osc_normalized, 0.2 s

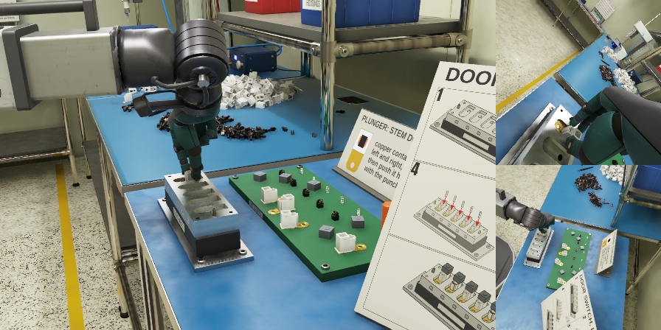R 606 -24 76, 12 4 -99, -3 100 4, 14, tips 16 34 122, 24 63 123, 7 62 122, -8 29 66, -17 31 58. Base. Camera 420 -818 368, 31 89 -34, 94 -34 -4

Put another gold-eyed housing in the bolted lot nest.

[0.002, 0.000, 0.007, 0.000, 0.000, 0.000, 0.65, -0.008, -0.014, 0.000, 0.000, 0.000, 0.000, 0.000, 0.000, 0.000, 0.000, 0.000, 0.024, -0.007, 0.000, 0.048, 0.000, 0.000, 0.000]
